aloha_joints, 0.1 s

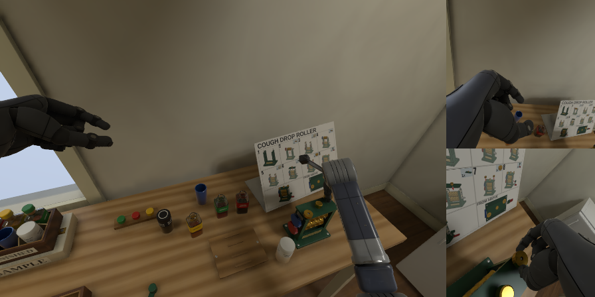R joints 31 38 -34 80 -5 -86 45, 587 -343 174, 0 1 -100, 71 -70 0, 4, tips 1 36 120, 18 65 123, 6 44 64, -10 42 57, -21 41 52. L joints 70 83 -20 128 90 -98 100, 378 205 572, 41 -71 -57, -87 -50 0, 19, tips 15 -23 124, 15 -70 126, 6 -44 74, -10 -40 66, -21 -39 59. Torso joints 720. Base. Camera 119 4 753, 78 3 -63, 4 -100 0
[1.226, 1.456, -0.354, 2.229, 1.571, -1.717, 1.741, 0.20, 0.015, -0.023, 0.124, 0.015, -0.070, 0.126, 0.006, -0.044, 0.074, -0.010, -0.040, 0.066, -0.021, -0.039, 0.059, 0.539, 0.669, -0.589, 1.391, -0.091, -1.500, 0.792, 0.04, 0.001, 0.036, 0.120, 0.018, 0.065, 0.123, 0.006, 0.044, 0.064, -0.010, 0.042, 0.057, -0.021, 0.041, 0.052, 0.720, 0.000, 0.000, 0.000]

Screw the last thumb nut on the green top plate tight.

[1.227, 1.457, -0.351, 2.231, 1.574, -1.718, 1.743, 0.19, 0.015, -0.023, 0.125, 0.015, -0.070, 0.126, 0.006, -0.043, 0.074, -0.010, -0.040, 0.065, -0.021, -0.040, 0.059, 0.480, 0.700, -0.570, 1.341, -0.172, -1.579, 0.958, 0.00, 0.024, 0.082, 0.089, 0.026, 0.016, 0.090, 0.006, 0.045, 0.062, -0.010, 0.042, 0.057, -0.021, 0.042, 0.051, 0.720, 0.000, 0.000, 0.000]
